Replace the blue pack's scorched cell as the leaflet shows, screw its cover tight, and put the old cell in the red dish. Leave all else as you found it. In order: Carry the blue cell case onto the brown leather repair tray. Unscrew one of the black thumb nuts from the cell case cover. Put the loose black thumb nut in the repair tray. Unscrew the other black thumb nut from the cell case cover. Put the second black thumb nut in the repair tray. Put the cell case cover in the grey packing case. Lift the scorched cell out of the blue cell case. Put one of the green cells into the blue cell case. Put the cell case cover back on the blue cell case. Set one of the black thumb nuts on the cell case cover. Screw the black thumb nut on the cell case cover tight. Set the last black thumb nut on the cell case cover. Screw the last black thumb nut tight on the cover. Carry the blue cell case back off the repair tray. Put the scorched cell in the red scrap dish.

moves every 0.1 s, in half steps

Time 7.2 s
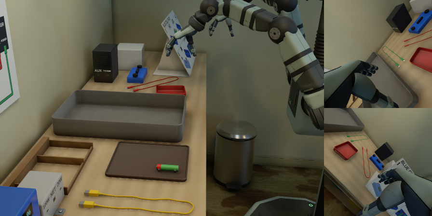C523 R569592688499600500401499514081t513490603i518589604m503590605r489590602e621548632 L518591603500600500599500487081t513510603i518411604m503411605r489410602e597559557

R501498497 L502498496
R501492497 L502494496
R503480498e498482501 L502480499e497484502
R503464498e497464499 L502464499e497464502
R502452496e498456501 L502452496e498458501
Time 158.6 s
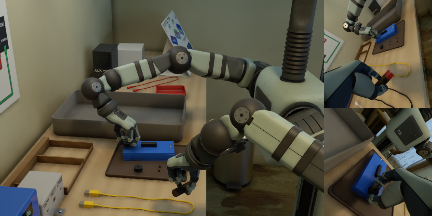C523 R472640512500600500597500478019t513524604i520556605m505555604r491534554e513581546 L512624432500600500567500426005t513473604i513448605m505462553r492463547e580586377

R503498501500506500500t501512497i499494499m500495499
R503498501500540500500r500500498
R503498503500578500500r500500498
R501498504500596500500t502512497i499493498m499495498r500500498
R501500504500600500500r500500498
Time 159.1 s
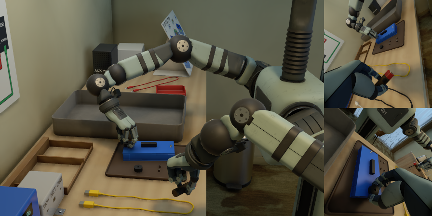C523 R472640513500600500575500434018t512525604i520556605m505555605r491534551e515573557 L512624432500600500567500426005t513473604i513448605m505462553r492463547e580586377

R501500502501602502500
R501500502501600502500r500501498e533462581
R501500502498600501500
R501500504500600500500
R501500502501600502500r500501498
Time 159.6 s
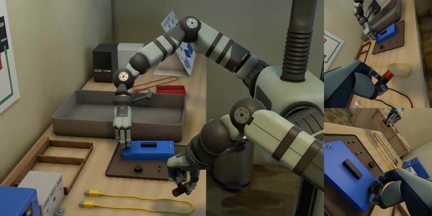C523 R472640513501600500488500401018t512525604i520556605m505555604r491535549e524562578 L512624432500600500567500426005t513473604i513448605m505462553r492463547e580586377

R501500502501600502500
R501500502501602502500
R501502502500602500500
R501500504500602500500
R501500504502602499500
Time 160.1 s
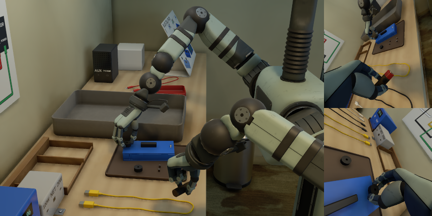C523 R472640513500600500411500454018t512525604i520556605m505555604r491536547e529554574 L512624432500600500567500426005t513473604i513448605m505462553r492463547e580586377

R503500501503602501500
R503500501501602502500
R503500501500602500500
R503500501500598500500t502510498i499494499m500496499e488528395
R503500501501568502500t501504499i500498499m500499499
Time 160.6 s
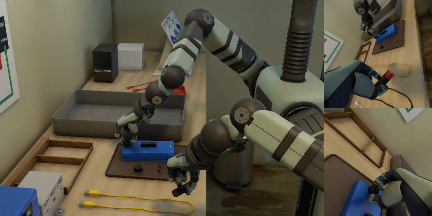C523 R472640513500600500411500545018t512525604i520556605m505555604r491536547e528553545 L512624432500600500567500426005t513473604i513448605m505462553r492463547e580586377

R503500501t500499500i500501500m500501500
R501500504500470500500
R500500504499422498500i500501500m500501500
R501500504499400498500t500499500i500501500
R501500502498396501500t500498500i500503500m500503500
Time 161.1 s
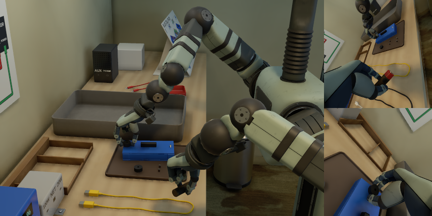C523 R472640514501600501401501511022t512523604i520558605m505556604r491536547e528551555 L512624432500600500567500426005t513473604i513448605m505462553r492463547e580586377

R500498500498396501500t500492500i500507500m500507500r500499502
R500498500498398501500t500491500m500508501r500499504
R500498500497396499500t500493500i500504500r500498505e496538585
R498498501497396499500t500497500r500499505 Lt503484494
R499498503498396501500r500499504
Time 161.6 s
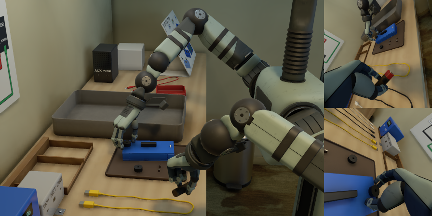C523 R472640513501600501435501424038t512514604i520564605m505565605r491534552e528557579 L512624432500600500567500426005t513473604i513448605m505462553r492463547e580586377

R501498502498396501500m501500500r500500503
R500498500497398499500
R500498500497398499500
R503498501498398501500r500500501
R503498501500398500500
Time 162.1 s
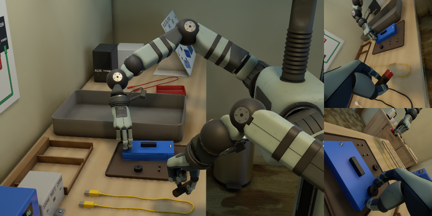C523 R471640513499600500528500404038t512514604i520564605m506565605r491534555e520565570 L512624432500600500567500426005t514472604i513448605m505462553r492463547e580586377

R504498500499398498500
R504498500499400498500t500501500i500499500m500498500
R503500503500400500500t500502500m500499500
R505498502500404500500t501507499i500497500m500497499r500500499
R505498502502438499500t500502500i500498500m500498500r501500500 Lt501485495
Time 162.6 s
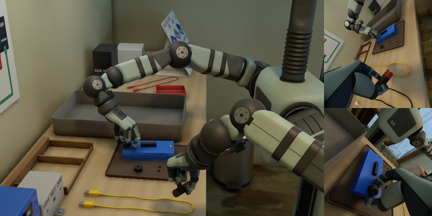C523 R472640512500600499595500468035t512516604i520563605m506563605r491534555e513579548 L512624432500600500567500426005t514472604i513448605m505462553r492463547e580586377

R505498502502478499500t500504500i500498500m500497500r500500499
Rt500499500m500500501r500500501
Rt500499500
Rt500500501i500499500m500499500
R501500504t500501500
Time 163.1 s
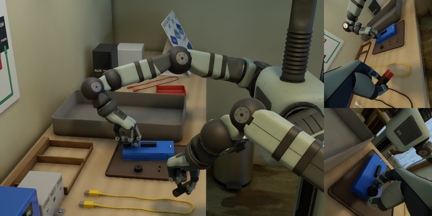C523 R472640512500600500597500478031t513518605i520561605m506561606r492534556e513581546 L512624432500600500567500426005t514473604i513448605m505462553r492463547e580586377

R502500506t500506499i500498500m500496499r500500498
R502500506t500502500i500498500m500497500r500500499
Rt500504500i500496500m500495500
Ri500496500r500500501
Rt500499500i500500501m500499500
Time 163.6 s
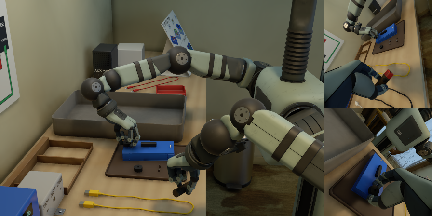C523 R472640513500600500597500477022t513522604i520557605m506557606r492534556e513581546 L512624432500600500567500426005t514473604i513448605m505462553r492463547e580586377

Rt500503499i500499500m500498499r500500499
Rt501508498i499497499m499496498r500500497
Rt501507499i499497499
R503498501501506502500t500503499i500499499m500498499r500500498
R503498503501540502500t500504499m500497499r500500498
R503500503498578501500t500505499i500498499r500500498 Lt500484494
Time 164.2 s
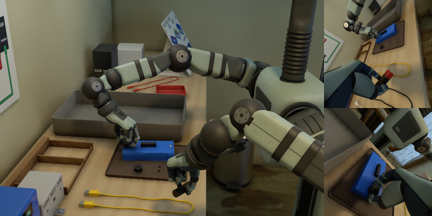C523 R472640513500600501594501465020t512524604i520557605m505556605r492534552e514579549 L512624432500600500567500426005t513473604i513448605m505462553r492463547e580586377

R503498503498596501500t501507498i499497499m500496499r500500498
R503498503500600500500t502508498i499496499r500500498
R503498501500602500500t503509498m500496499r500500498
R503498501500602500500t503510497i500496499r500501498e533464581
R504500500500602500500t503511497i500494499m500495498r500501498
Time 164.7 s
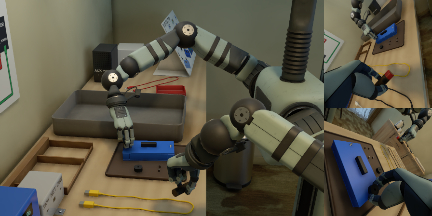C523 R471640513500600501526500403018t512525603i520556604m505555605r492534549e521565571 L512624432500600500567500426005t512472604i513448605m505462553r492463547e580587377

R503500503501600502500
R503500503501600502500i499494499r500501499
R503500501500600500500r500501499
R503500501500602500500
R503500501500602500500e508472471
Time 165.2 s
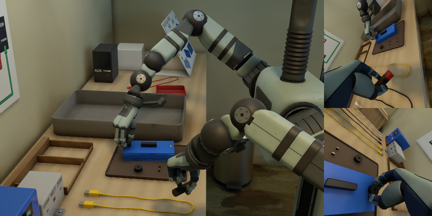C523 R472640514501600500435501424017t512525603i520556605m505554604r492536547e529557579 L512624432500600500567500426005t512472604i513448605m505462553r492463547e580586377

R503500501502602499500
R503500501502602499500
R503500501503602501500
R503500501501602502500
R503500501501602502500e489514388
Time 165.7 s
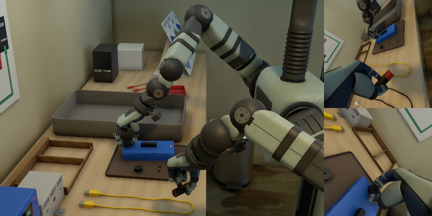C523 R472640514501600500400501510017t512525604i520556605m505554604r492536547e529551556 L512624432500600500567500426005t512472604i513448605m505462553r492463547e580586377

R502498499500598500500t502510498i499495499m500496499
R502498499500568500500t501504500i500498500m500498500
Rt500499500i500501500m500500499
R501500504500470500500m500501500
R501500504500422500500i500501500
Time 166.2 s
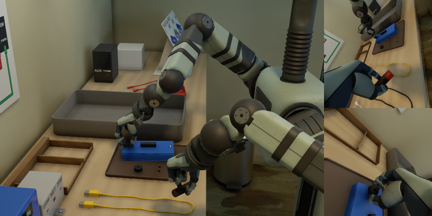C523 R472640513500600500411500546020t512523604i520557605m506555604r492536547e528553545 L512624432500600500567500426005t512472604i513448605m505462553r492463547e580586377

R501500504499402498500t500499500i500501500m500501500
R501500502499398498500t500498500i500503500m500503500
R502500499498396501500t500492500i500506500m500508500r500499502
R503500501498396501500i500507500m500508500r500499504e498530606
R501498502497396499500i500504500r500500505 Lt502485495
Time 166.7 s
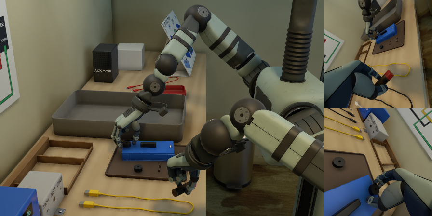C523 R472640513500600501411501454033t512517604i520563605m506562604r492535549e529554573 L512624432500600500567500426005t512472604i513448605m505462553r492463547e580586377

R499498503497398499500t500497500m500503500r500499505
R499500503498398501500m500501501r500499504
R501498502498396501500r500499503
R501498502499396498500
R501498502500398500500r500500501
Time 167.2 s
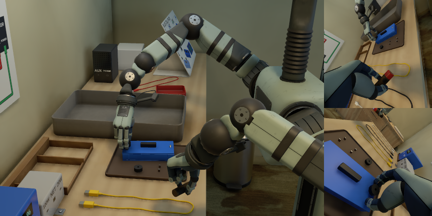C523 R472640514500600501489501401037t512515604i520565605m506565605r492534555e524562577 L512624432500600500567500426005t512473604i513448605m505462553r492463547e580586377

R502500499498398501500
R502500499499398498500
R503498501499400498500
R505498502500400500500t500501500i500499500m500498500
R505498502500398500500m500499500
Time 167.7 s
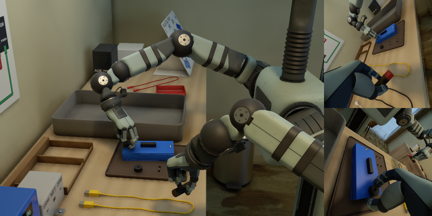C523 R471640513499600500576500435037t512515604i520565605m506564605r492534555e515572557 L512624432500600500567500426005t512473604i513448605m505462553r492463547e580586377

R504498500502404499500t501506500i500497500m500497499
R503498501502438499500t500502500i500498500m500498500
R503498503t500503500m500497500
R504498505500498500500t500499500m500500501
Ri500499500
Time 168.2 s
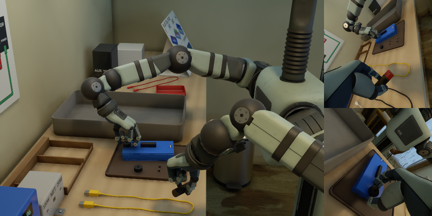C523 R472640513500600500597500477031t513518604i520562605m506561605r492534555e513581546 L512624432500600500567500426005t512473604i513448605m505462553r492463547e580586377

Rm500498500
R502500499500500500500i500501500m500499499
R504500499t500504500i500498500m500497499
Rt500500501i500499500
Rt500503500i500496500m500496500
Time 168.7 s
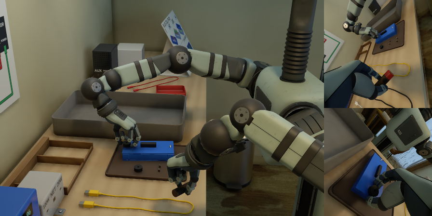C523 R472640512500600500597500477028t513519604i520561605m506559605r492534555e513581546 L512624432500600500567500426005t512473604i513448605m505462553r492463547e580586377

Rt500504500i500496500m500496500
Rt500505500i500496500
Rt500501500i499500500m500501500
Rt500504499i500499499m500498499
Rt501509497i500497499m499496498r500500498
R503500501500504500500t501514496i500493499m499492498
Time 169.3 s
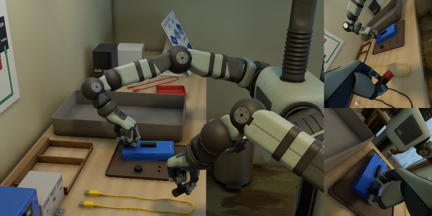C523 R472640513500600500597500477020t513523604i520557604m505556605r492534555e513581546 L512624432500600500567500426005t512473604i513448605m505462553r492463547e580586377

R503500501500538500500t501512497r500500497
R503498503498578501500i499495499
R501498504498598501500i499495499m500493498r500500498
R501500504500602500500r500500498
R501500504500600500500r500500498
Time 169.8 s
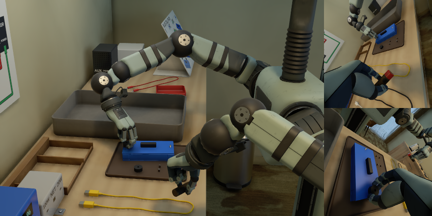C523 R472640513500600500561500421018t513525604i520555605m505555605r492534551e517570562 L512624432500600500567500426005t512473604i513448605m505462553r492463547e580586377

R501500504500600500500e531466582
R501500504500602500500r500500498 Lt503484494
R501500504501602502500
R501502504503600501500
R501502504502600499500r500501499
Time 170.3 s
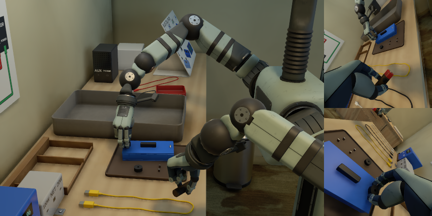C523 R472640513500600501469501405018t513524604i520555605m505555605r492534549e526561579 L512624432500600500567500426005t514472604i513448605m505462553r492463547e580586377

R503502503500602500500
R503502503501602502500e509474473
R503502503502600499500
R503502503502600499500r500501499
R503502501502602499500
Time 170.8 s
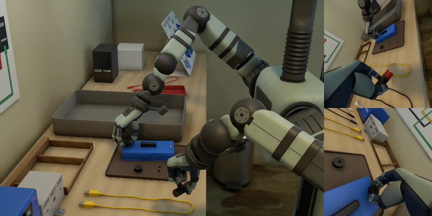C523 R472640514501600500404501471018t513524604i520555605m505555605r492535548e529553569 L512624432500600500567500426005t514472604i513448605m505462553r492463547e580586377

R503500501503602501500
R503500501503602501500
R504500499500598500500t501509498i499496499m500494498e486526392
R504500499500568500500t500503499i500498499m500498499 Lt501485495
Rt500499500i500501500m500501500
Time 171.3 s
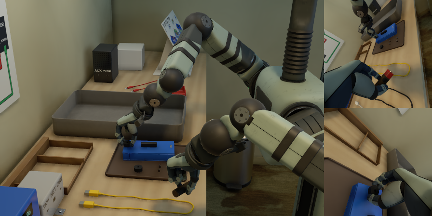C523 R472640513500600500415500553019t512524604i520555605m505555605r492536547e527555543 L511624432500600500567500426005t514472604i513448605m505462553r492463547e580586377

R503500503500470500500
R501500504500422500500i500501500m500501500
R501500504499402498500t500499500i500501500m500501500
R501500502497398499500t500498500i500503500m500503500
R498500501498396501500t500493500i500507500m500506500r500499502
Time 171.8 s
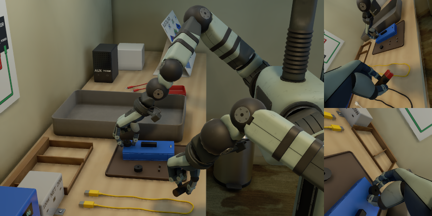C523 R472640514501600501400501491023t513522604i520557605m505558605r492536547e528551562 L512624432500600500567500426005t513473604i513448605m505462553r492463547e580586377

R500498500498396501500t500492500i500508500m500507500r500499504e501530604
R500498500497396499500i500505500r500499504
R498498501496396501500r500499505
R498498501496396501500r500499504
R498498501498396501500r500500504
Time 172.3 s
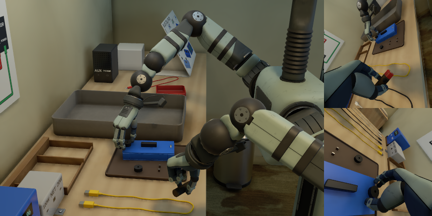C523 R472640513500600501451501413038t513514604i520564605m505565605r492534553e527560580 L512624432500600500567500426005t513473604i513448605m505462553r492463547e580586377

R500496500498396501500r500500502
R502498499498398501500
R503498501500398500500
R503498501499398498500
R503498501499400498500
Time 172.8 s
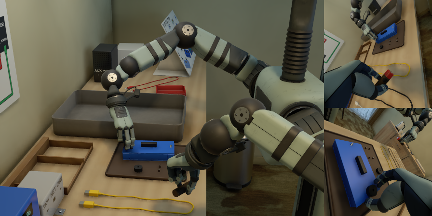C523 R471640513499600500546500411038t513514604i520564605m505565605r492534555e518567566 L512624432500600500567500426005t513473604i513448605m505462553r492463547e580586377

R504500500500400500500t500501500i500499500m500499500
R504498500500398500500i499500500
R505498502502404499500t500506500i499498500m500497500r500500499
R505498502502438499500t500502500i500498500r500500501
Rt500503500i500498500r499500500
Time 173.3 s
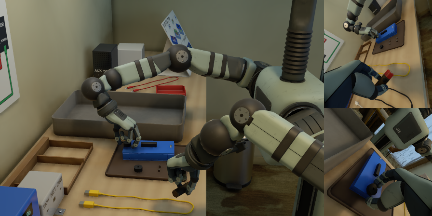C523 R472640512500600500597500476032t513517604i519563605m505562605r492534555e513580546 L512624432500600500567500426005t513473604i513448605m505462553r492463547e580586377

R504498505500498500500t500499500i501500500r500500501
Rt500502500i500499500m500499500 Lt500484495
Rt500499500m501500500
hold
R503500503500500500500t500502500i500498500m500498500
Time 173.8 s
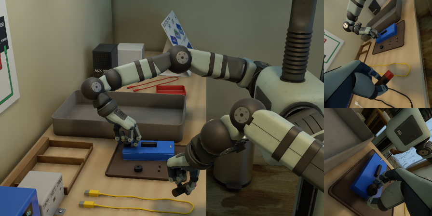C523 R472640513500600500597500477031t513517604i520561605m505561605r492534556e513581546 L512624432500600500567500426005t512473604i513448605m505462553r492463547e580586377

R502500506i500499500m500499500r500500499
R503498507t500507499i500498500m500497499r500500498
Rt500501500m500498500r500500499
Rt500503500i500496500m500495500r500500501
Rt500502501r500500501
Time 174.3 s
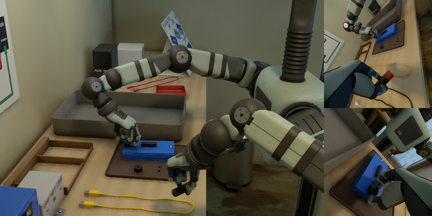C523 R472640513500600500597500478024t513521604i520559605m505558605r492534555e513580546 L512624432500600500567500426005t512473604i513448605m505462553r492463547e580586377

Ri500496500
Rt500503500i500499500
Rt500509497i499497499m500496498r500500498
Rt501513496i499495499m500494498
R503500501500520500500r500500497
R503500503500560500500t501508498m500495499
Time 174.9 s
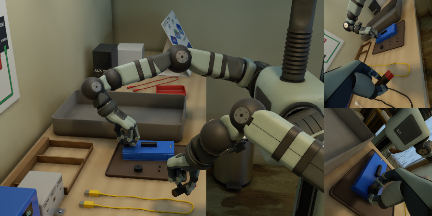C523 R472640513500600500596500472018t513525604i520556605m506555605r492534553e513580548 L512624432500600500567500426005t512473604i513448605m505462553r492463547e580586377

R503500503500590500500r500500498
R503500503500600500500t501508498i500495499r500500498
R503500503500602500500t502510497m499495498r500500498
R503500501500602500500t502512497i499494499r500500498e530462585 Lt503484494
R504500500501600502500t502513497m499494498r500500498
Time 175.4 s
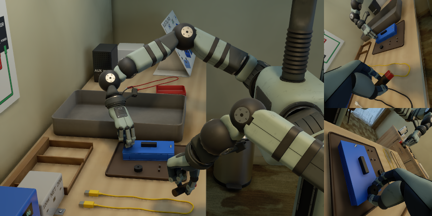C523 R472640513501600500535500406018t512524604i520555605m505554605r492534550e520566569 L512624432500600500567500426005t512473604i513448605m505462553r492463547e580586377

R505500502501600502500r500500498
R503502501500602500500m500496498r500501498
R503502501500602500500t503511497i500496499m500496499
R504502500500600500500t503509498m500497500
R504502499500602500500t502507498i500497499m500498500r500501499e511476483
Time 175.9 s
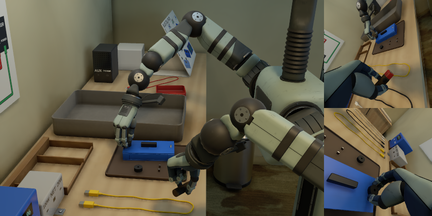C523 R472640514500600500443500418018t512524604i520555605m505554605r492535548e528558581 L512624432500600500567500426005t513472604i513448605m505462553r492463547e580586377

R502502499502602499500t502506498
R502502499502602499500t502505499i499498499m500498499
R504502499503602501500t502507499r500500501
R504502499503602501500t503510498i499497499m500497499
R502500499500602500500t503513496i499494498m500495498
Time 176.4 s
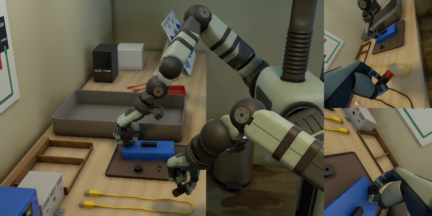C523 R472640514500600500400500500019t512523604i519556605m505555605r492536548e528551560 L512624432500600500567500426005t513472604i513448605m505462553r492463547e580586377

R502500499500604500500t503513496r500501499e487522387
R502500499502586499500t501507498i500497499m500497499r500500499
R504500499502548499500t499500500i500499500m500500501r500499500
R503500501500498500500t499499500i500501500m500501500r500499501e511492483
R501500504500444500500t500498500m500501500e517472539
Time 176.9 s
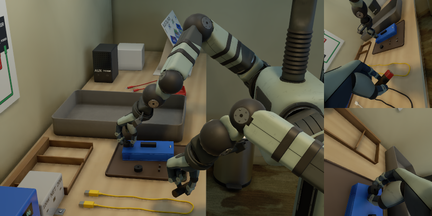C523 R472640514500600500415500552020t512523604i520556605m505555606r492535548e528554542 L511624432500600500567500426005t513472604i513448605m505462553r492463547e580586377

R503500503500410500500i500501500m500501499
R503502501497398499500t500498500i500501500m500502500
R501502502497396499500t500495500i500504500m500505500
R500498500498396501500t500492500i500509500m500508500r500499503
R502498499498398501500i500509500m500507500r500499505
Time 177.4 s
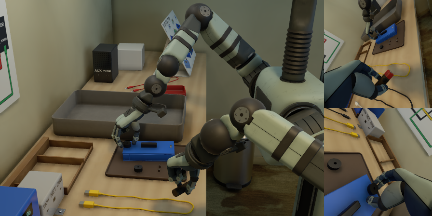C523 R472640514500600500407500463030t512518604i520562605m505560605r492535549e530551569 L512624432500600500567500426005t513472604i513448605m505462553r492463547e580586377

R501498502497398499500i500504500
R499498503497396499500i500499500r500500504
R499500503500396500500r500500503
R501500502500396500500
R501498502498398501500
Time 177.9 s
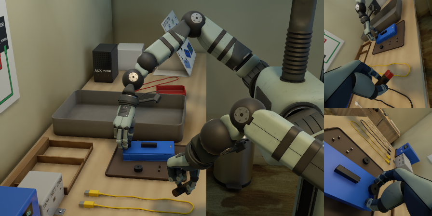C523 R472640513500600501479501402038t512514604i520565605m505564605r492534555e526560577 L512624432500600500567500426005t513472604i513448605m505462553r492463547e580586377

R501498502498398501500
R503498501500398500500
R503500501499398498500
R503500503499398498500 Lt501485494
R503498503500398500500t501503500i500497500m500497500
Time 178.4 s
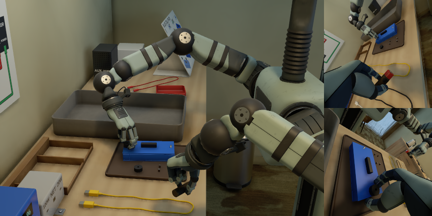C523 R472640513500600499570500428038t512514604i520565605m505564605r492534555e516571560 L512624432500600500567500426005t513473604i513448605m505462553r492463547e580586377

R503498503502398499500i500499500m500499500e480560414
R504498500502418499500t500501500
R504498500500460500500
Rt500505500i500497500m500497500r500500499
Rt500500501i500499500m500499500r500499500
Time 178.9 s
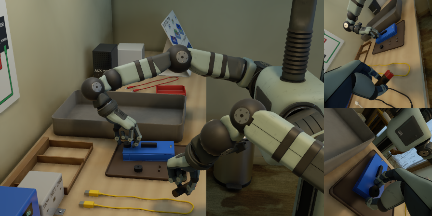C523 R472640513499600500598500478034t512516604i520563605m505563605r492534555e513580547 L512624432500600500567500426005t513473604i513448605m505462553r492463547e580586377

Rt500502500i500499500
R504498499m500499500r500500501
R504498494m501500500
R502498495502500499500t500505500i500498500m500498500r500501499
R502498499t500500501i500499500m500499500r500501500
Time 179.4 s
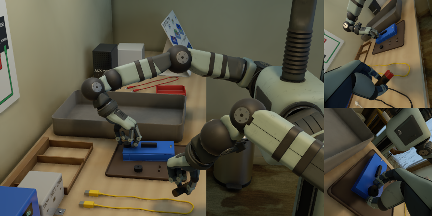C523 R472640512500600500597500478030t513519604i520562605m505561605r492534555e513581546 L512624432500600500567500426005t513473604i513448605m505462553r492463547e580586377

Rt500503500i500496500m500496500r499500500
Rt500504500i500496500m500495500r500500501
Ri500496500
Rt500501500i501500500m500499500
Rt500505498i500498499m500498499r500500499
Rt500507498r500500497
